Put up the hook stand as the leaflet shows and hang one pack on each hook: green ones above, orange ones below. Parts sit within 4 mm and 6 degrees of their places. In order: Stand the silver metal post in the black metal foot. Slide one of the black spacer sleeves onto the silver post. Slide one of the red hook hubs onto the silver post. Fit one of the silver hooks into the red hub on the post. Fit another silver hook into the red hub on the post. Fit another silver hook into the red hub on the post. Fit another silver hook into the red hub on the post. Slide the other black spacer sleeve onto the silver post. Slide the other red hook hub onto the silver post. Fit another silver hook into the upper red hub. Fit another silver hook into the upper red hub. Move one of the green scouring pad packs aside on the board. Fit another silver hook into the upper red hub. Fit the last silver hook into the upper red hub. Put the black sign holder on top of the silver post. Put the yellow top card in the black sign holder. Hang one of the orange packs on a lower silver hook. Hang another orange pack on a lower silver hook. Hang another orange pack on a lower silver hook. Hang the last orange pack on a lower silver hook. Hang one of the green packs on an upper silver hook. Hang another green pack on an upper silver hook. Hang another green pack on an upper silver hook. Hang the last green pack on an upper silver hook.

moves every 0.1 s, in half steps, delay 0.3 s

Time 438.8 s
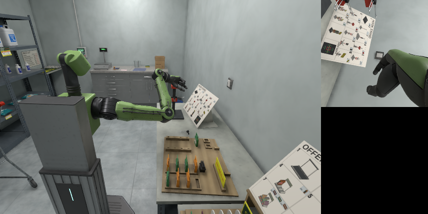C525 R546585531577551461549491587020t515522624i515572626m506544574r490541566e511613481

R501566524499500502500
R504582527499500504500
R502594525
R502596520499500504500
R501600514500500506500
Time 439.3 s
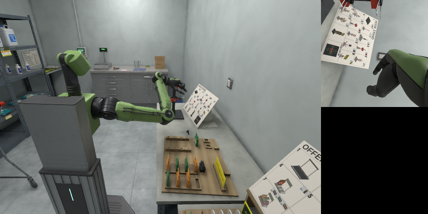C525 R547594534577551461549492587020t515522624i515572626m506544574r490541566e511616479

R499604510500500506500
R496604502500500506500
R495602496499500507500
R494598492499500507500
R492598488501500508500
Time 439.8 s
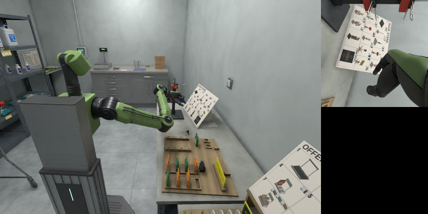C525 R547620539574554461550494587020t515522624i515572626m506544574r490541566e510625471

R490598481501500508500
R492596475499502510500
R495578478
R497556482499500504500
R498530490500500503500
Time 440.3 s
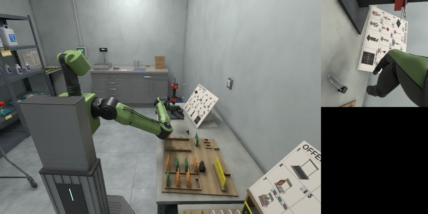C525 R546648535571558460550498586020t515522624i515572626m506544574r490541566e508631462

R497512497
hold
hold
R500498500
hold
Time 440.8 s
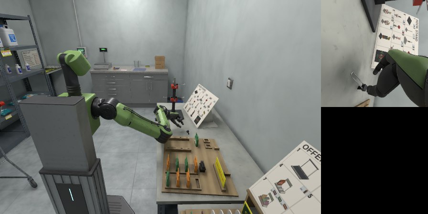C525 R545661531568561460551500586020t515522624i515572626m506544574r490541566e507633457

R504502498500502500500
R511508493498504499500
R519514487498504499500
R527522481500504497500
R531524479500502497500
R530522480500502497500
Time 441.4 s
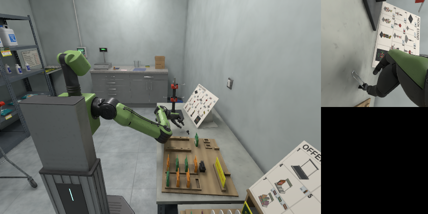C525 R547662530567561458553500585020t515522624i515572626m506544574r490541566e507633457

R526520485
R519516490
R513512490
R511508493500500500500
R509506495
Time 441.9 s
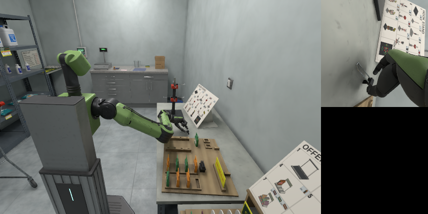C525 R554668525568559456554499584020t515522624i515572626m506544574r490541566e509630453

R505504497
hold
hold
Rt500502500i500497500
Rt500504500i500494500
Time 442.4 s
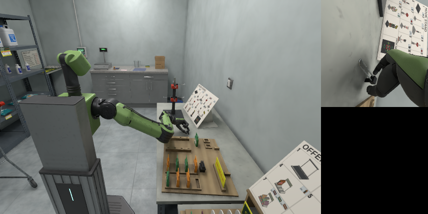C525 R557670524568559456555499584020t515522624i515572626m506544574r490541566e509629452

Rt500504500
Rt500504500i500494500
Rt500503500i500494500
Rt499503500i500494500
R500500500500500500500t499503500i500494500
Rt500504500i501494500
Rt500501500i500497499
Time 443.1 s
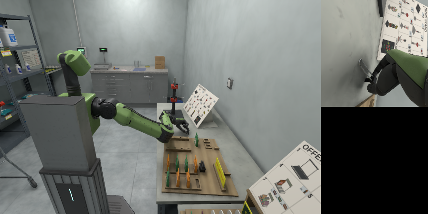C525 R556670524568559456555499584012t516527624i516564626m506544574r490541566e509629452

Rt501504499i501494498
Rt501510497i501489496m500500497r500500497
Rt501515496i502486495
Rm500500497
R498498499t501515496i502486495m500500497r500500497
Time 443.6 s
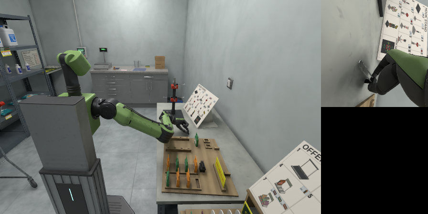C525 R557670524568559456555499584008t515529625i516559626m506544574r490541566e509629452

R498490499500500497500t502514496m500500497
R499478502m500500497r500500497
R500462503498502493500
R500450503498504490500m500500497r500501497
R499452502498506493500
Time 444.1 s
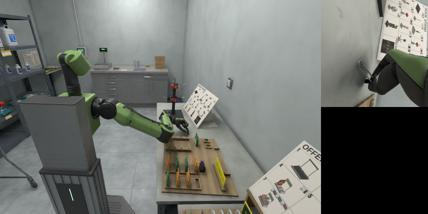C525 R556669523568558456555499584006t515530624i516558625m506544569r490541561e510629452

R498462499500506494500
R498478499498502496500m500500497r500501498
hold
hold
hold
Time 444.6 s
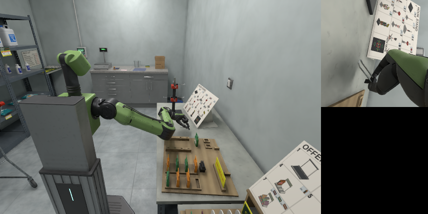C525 R556658524570554453557496582006t515530624i516558625m506544566r490542558e511625454

R500498500
R500486500e500486500
R500468500e500470500
R500454500e500458500
R498448499e502454501
R498448499e502452501
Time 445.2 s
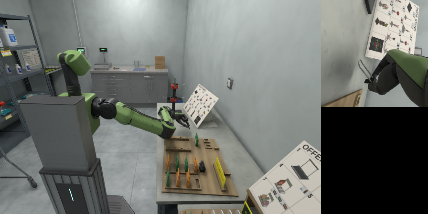C525 R556656524571553453557497582006t515530624i516558625m506544563r490542556e512623454

R500456500e500456500
R501468498e498462499
hold
hold
hold
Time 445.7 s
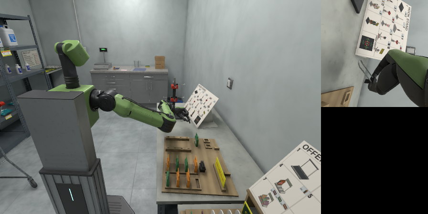C525 R556643524571553453557497582006t515530624i516558625m506544563r490542556e512611454

hold
hold
R486486520502500504500
R472472539505498509500
R461460556505496512500
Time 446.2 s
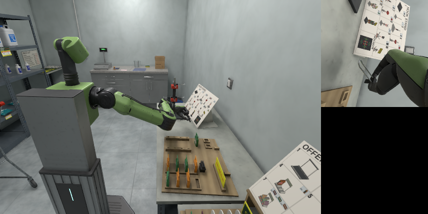C525 R557642524571553453557497582006t515530624i516558625m506544563r490542556e512609454

R453450565507492514500
R449442567507490514500
R449440564507488514500
R450438563507486511500
R453436560507484511500
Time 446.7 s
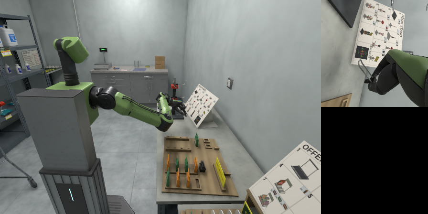C525 R549634535567561457555498584006t515530624i516558625m506544563r490542556e507616463

R451432555508484509500
R448430550506484508500
R449426546508482506500
R451422545508480506500
R452420541507480504500
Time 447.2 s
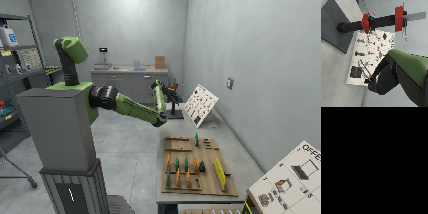C525 R536617552564570470544498590006t515530624i516558625m506544563r490542556e500620483

R452420535507480504500
R452420530507480501500
R451418524508480499500
R452416520508480499500
R453416518507480498500
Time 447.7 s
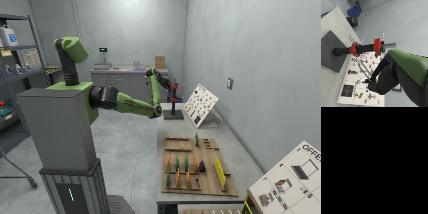C525 R522597564565575487527494596006t515530624i516558625m506544563r490542556e492616501

R462424520507482498500
R477434528504484498500
R508466546497490503500
R537496562494498508500
R550516568492500509500
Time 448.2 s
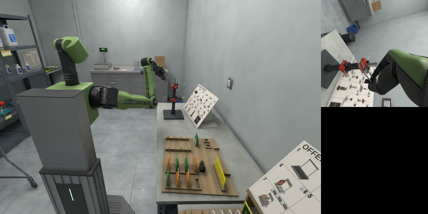C525 R510575571567575504509487599006t515530624i516558625m506544563r490542556e484605516

R548522567492500509500
R543526564492498509500
R538530561492498509500
R533536557492498509500
R530540554494496508500
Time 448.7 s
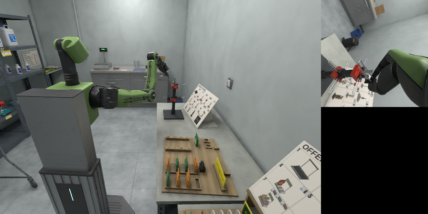C525 R518573586561579503505493600006t515530624i516558625m506544563r490542556e480595522

R523544551494496508500
R517544543492496509500
R510538532495496506500
R503528521497498503500
R501516511
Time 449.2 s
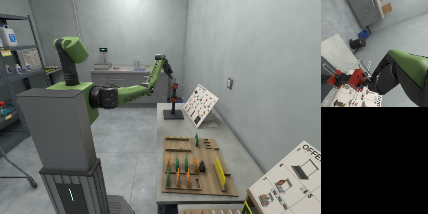C525 R527583601554584498503501600006t515530624i516558625m506544563r490542556e478585526

R502504504499500502500t502515495m500501499r499501500
hold
hold
R500506503
R500512503501502498500
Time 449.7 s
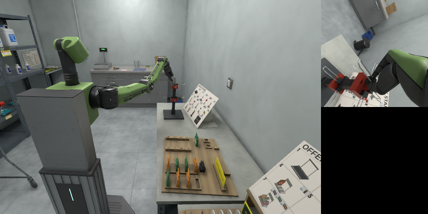C525 R528590606550586496500504600006t515530624i516558625m506545563r490543556e477580527

R500512503
R500506503
hold
hold
hold
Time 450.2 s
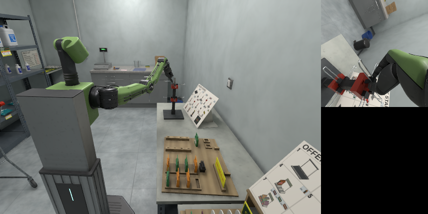C525 R529591606551586496501504600006t515531624i516558626m507545563r489543556e477581527

R498502499
R498510499e500508500
R500514500e500512500
R500510500e500510503
hold
hold
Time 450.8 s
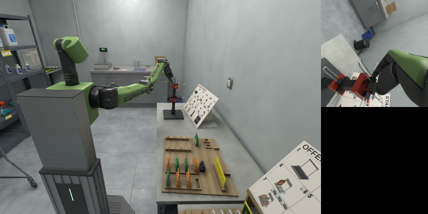C525 R529593606551586496501504600006t515531624i516558626m507545563r489543556e477582527

Rt503514496
hold
hold
R502506501
R502498501
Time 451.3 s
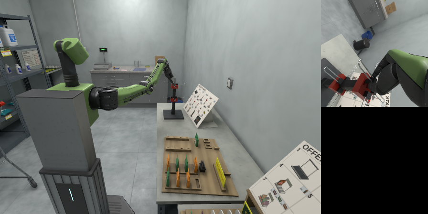C525 R528593606551586497501503600006t515531624i516558626m507545563r489543556e477583527

R502494501e500486500
hold
R500496500
hold
hold
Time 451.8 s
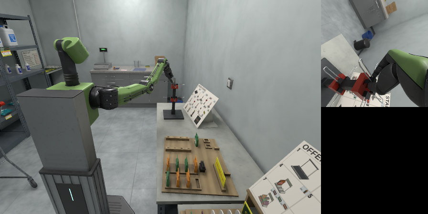C525 R529592606551586496501504600006t516531624i516558626m507545563r489543556e477582527

hold
R499488502499498502500
R497476500499496502500
R496472499499494502500
R497472497497494500500
R498472499499494502500
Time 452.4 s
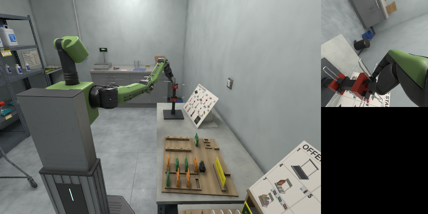C525 R529591606550586496501504600006t516531624i516558626m507545563r489543556e477580527

R498476499499494502500
R498484499
hold
hold
hold
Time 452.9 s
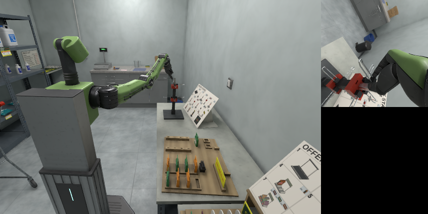C525 R528584606550587497495506600006t516531624i516558626m507545563r489543556e477572527

hold
Rt501514496
R498510499e500514500
R500526500e500530500
R500538500e500540500
R500534500e500538500
R500524497
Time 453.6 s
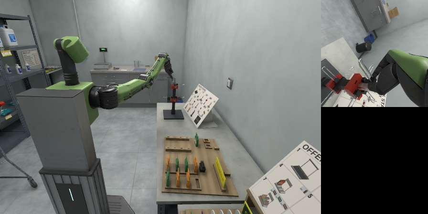C525 R528584606550587497495506600006t516531624i516558626m507545563r489543556e477572527

hold
R500500500
hold
hold
R500504500
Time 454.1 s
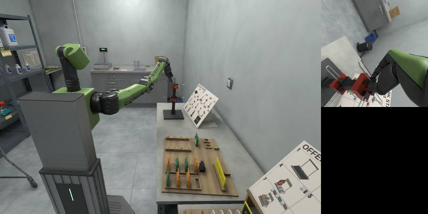C525 R528591606550587497495506600006t515531624i516558626m507545563r489543556e477580527

R498506499500500500500
R498506499
R500504500500500500500
R499502502
R500502503
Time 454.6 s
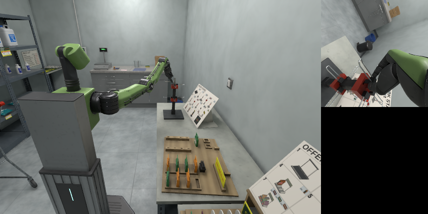C525 R528592606550587497495507600006t515531624i516558626m507545563r489543556e477580527

R499502504501500498500
R499502504
R498502506
R500502506502500501500
R502504501500500500500
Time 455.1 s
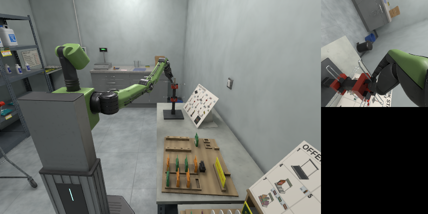C525 R528593606550587497495506600006t515531624i516558626m507545563r489543556e477581527

R501504498
R503506497497500500500
R503506497
R501506498
hold
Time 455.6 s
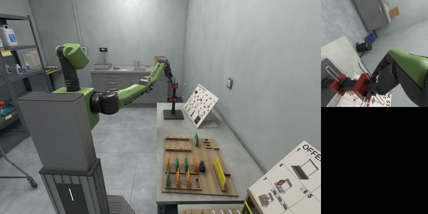C525 R528593607550586498495506600006t515531624i516558626m507545563r489543556e476581527

hold
R502504501
R502498501
R502492501e500486500
R502492501
hold
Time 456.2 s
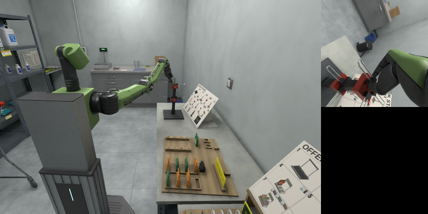C525 R528593606550586497495506600006t515531624i516558626m507545563r489543556e477581527

hold
hold
R500496500503504503500
R498494499506506502500
R498496499504506501500
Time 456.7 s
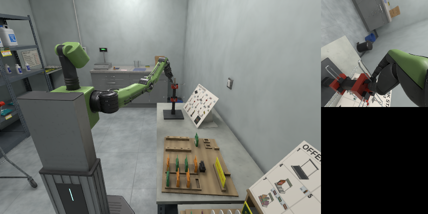C525 R528592606550587497495507600006t515531624i516558626m507545563r489543556e477579527

hold
hold
hold
R500504497
R501506496
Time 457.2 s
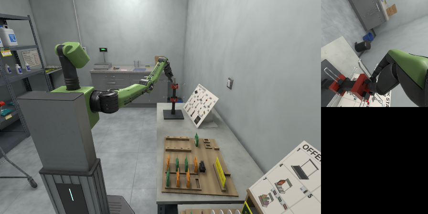C525 R528591606549587497499504600006t515531624i516558626m507545563r489543556e477581527

R500506497499500502500
R500504500499500502500
R499502502500500500500
R499502504
R499502504501500498500
R500500506
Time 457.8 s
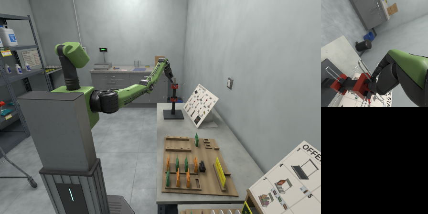C525 R528592606548587496499505600006t515531624i516558626m507545563r489543556e477581527

R500500506
R499502504500500500500
R499502502
R498504499
R500506497
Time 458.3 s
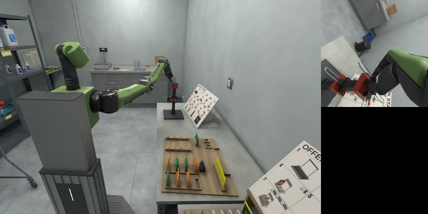C525 R528593607549587497499504600006t515531624i516558626m507545563r489543556e477581527

R501506496499500502500
hold
R503504500499500502500
hold
hold
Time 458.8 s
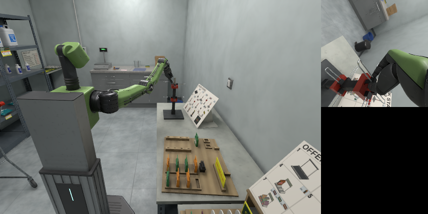C525 R528593606549587497499504600006t515531624i516558626m507545563r489543556e477582527

hold
R502500501
R502492501e500492500
R502490501e500490500
hold
